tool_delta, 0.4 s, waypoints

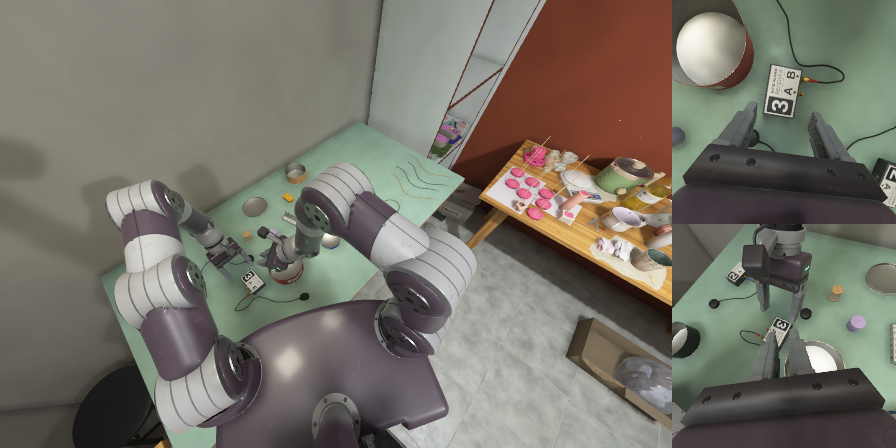R -234 667 311, -72 68 12, 15 -1 99, 18. L -347 770 318, 29 92 -26, -69 1 -73, 72. Base. Camera 844, 0 83 56, 100 0 0

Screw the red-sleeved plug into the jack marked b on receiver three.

R500500500 L556518467500501500500 B500500500
